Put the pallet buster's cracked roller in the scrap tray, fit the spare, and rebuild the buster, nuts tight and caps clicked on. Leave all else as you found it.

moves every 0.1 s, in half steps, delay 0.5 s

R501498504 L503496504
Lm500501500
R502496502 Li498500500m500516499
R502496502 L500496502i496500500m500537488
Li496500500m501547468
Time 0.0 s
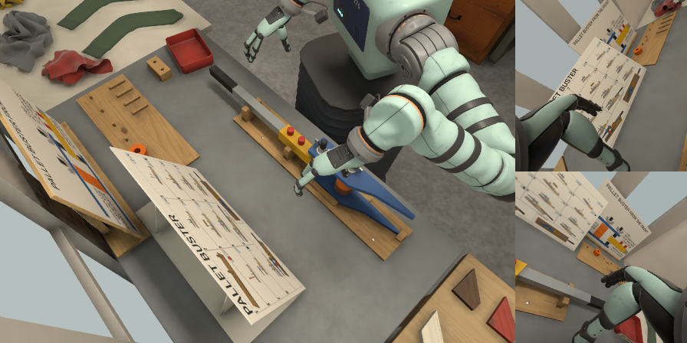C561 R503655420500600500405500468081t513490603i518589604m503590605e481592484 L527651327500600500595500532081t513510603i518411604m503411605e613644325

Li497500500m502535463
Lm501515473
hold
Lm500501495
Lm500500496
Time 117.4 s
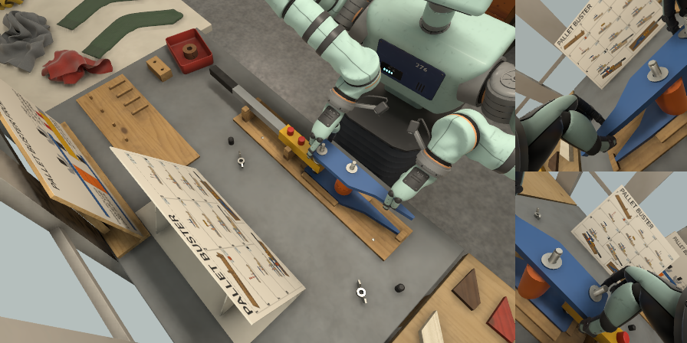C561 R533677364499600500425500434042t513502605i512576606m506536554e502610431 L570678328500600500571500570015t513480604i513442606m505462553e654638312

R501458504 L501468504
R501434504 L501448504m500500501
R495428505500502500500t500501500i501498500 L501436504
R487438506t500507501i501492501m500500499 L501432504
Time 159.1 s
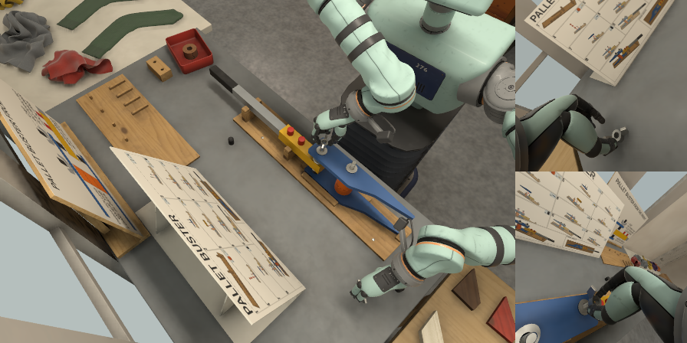C561 R534667360500600500401500513006t513526604i513552605m506538553e523600420 L553696284500600500588500548018t513482604i513439605m505463563e646661309

hold
hold
R501498504
hold
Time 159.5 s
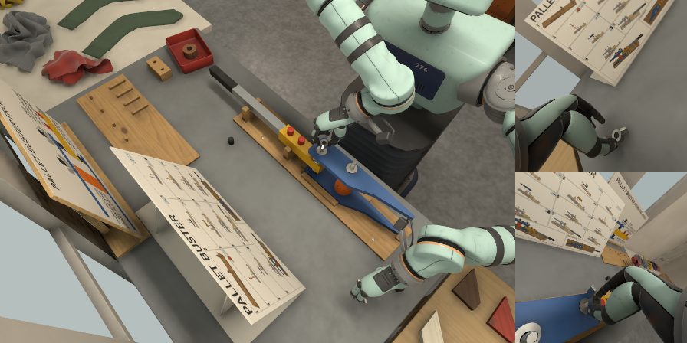C561 R534668361500600500401500513006t513526604i513552605m506538553e522601419 L553696284500600500588500548018t513482604i513439605m505463563e646661309

hold
R500502502
R500508502
R501512504
R501510504
R501506504
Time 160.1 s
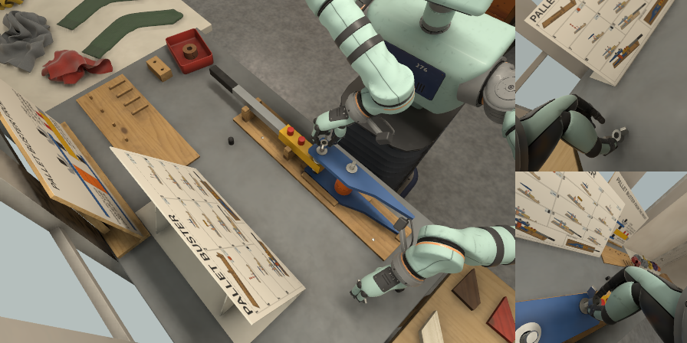C561 R534668361500600500401500513006t513526604i513552605m506538553e522601419 L553696284500600500588500548018t513482604i513439605m505463563e646661309

hold
R500498502
R500498502t499506498i501494498
Rt500502500i500498500
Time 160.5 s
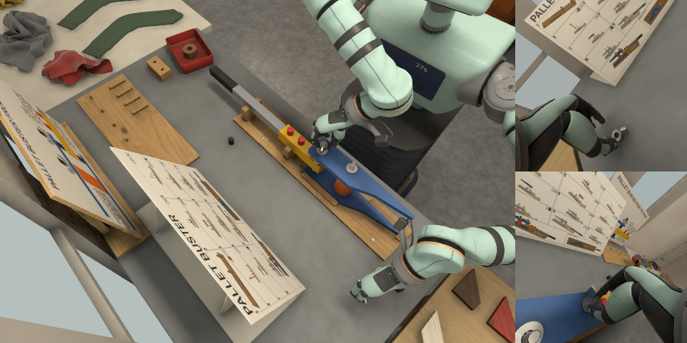C561 R534671361500600500401500513006t513526604i513552605m506538553e522602418 L553696284500600500588500548018t513482604i513439605m505463563e646661309

R501498504t500499500i500501500
Rt501498500i500501500
Rt500498500i500501500
Rt500497500i500502500
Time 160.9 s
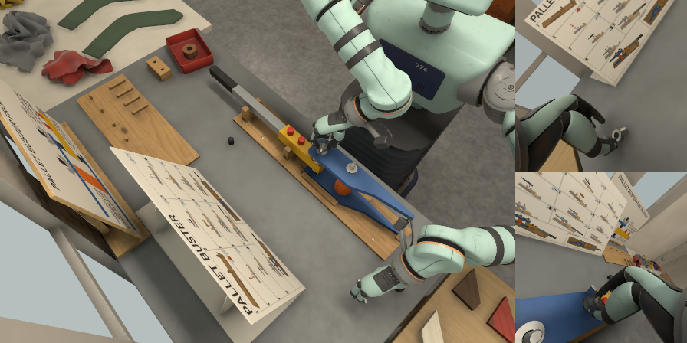C561 R534672361500600500401500513006t513527604i513552605m506538553e522602418 L553696284500600500588500548018t513482604i513439605m505463563e646661309

Rt500494500i500505500m500500501
Rt500492500i500508500m500499504
R500498502t500493500m500500505
Rm499500505
Rm499500505
